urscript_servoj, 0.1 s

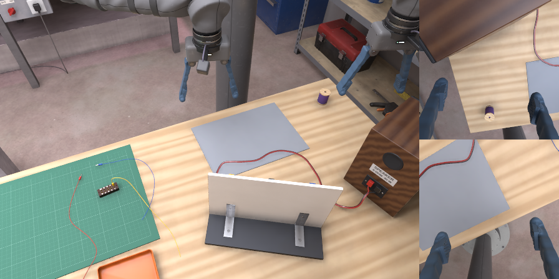R joints 85 35 -88 109 121 -110 107, 480 -116 137, 0 0 -100, 4 -100 0, 123. L joints 80 48 -72 99 130 -127 94, 541 269 193, 0 0 -100, 0 -100 0, 124. Camera 1111 -128 710, -64 1 -77, 4 100 -2
servoj([1.4769, 0.6135, -1.5379, 1.8991, 2.1096, -1.9170, 1.8636]) # right
rq_move(2) # right
servoj([1.3906, 0.8447, -1.2481, 1.7289, 2.2667, -2.2160, 1.6432]) # left
rq_move(0) # left

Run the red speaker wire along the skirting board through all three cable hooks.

servoj([1.4362, 0.6000, -1.5027, 1.8510, 2.0957, -1.9346, 1.6600]) # right
rq_move(31) # right
